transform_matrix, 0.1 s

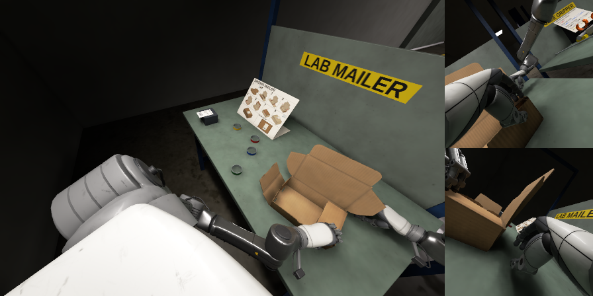R 703 -197 898, 10 62 -78, 21 76 62, 29, tips 15 28 134, 25 73 136, 6 74 135, -11 74 131. L 479 -132 929, 48 -35 -80, -65 48 -59, 32, tips 15 -27 134, 25 -75 136, 7 -75 136, -11 -75 131. Base. Camera 113 55 1566, 51 48 -72, 69 -73 0
right matrix: -0.973 0.209 0.096 0.703 0.224 0.756 0.615 -0.197 0.056 0.620 -0.782 0.898; gripper: 0.029; thumb: 0.015 0.028 0.134; index: 0.025 0.073 0.136; middle: 0.006 0.074 0.135; ring: -0.011 0.074 0.131
left matrix: -0.592 -0.647 0.481 0.479 -0.806 0.478 -0.350 -0.132 -0.003 -0.594 -0.804 0.929; gripper: 0.032; thumb: 0.015 -0.027 0.134; index: 0.025 -0.075 0.136; middle: 0.007 -0.075 0.136; ring: -0.011 -0.075 0.131
base: 0.000 0.000 0.000

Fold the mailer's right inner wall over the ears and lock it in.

right matrix: -0.980 0.183 0.077 0.695 0.191 0.764 0.616 -0.169 0.054 0.618 -0.784 0.892; thumb: 0.014 0.028 0.134; index: 0.025 0.074 0.136
left matrix: -0.591 -0.654 0.472 0.480 -0.807 0.479 -0.346 -0.131 0.000 -0.585 -0.811 0.925; gripper: 0.031; thumb: 0.014 -0.027 0.134; index: 0.025 -0.075 0.135; middle: 0.006 -0.073 0.136; ring: -0.011 -0.076 0.131
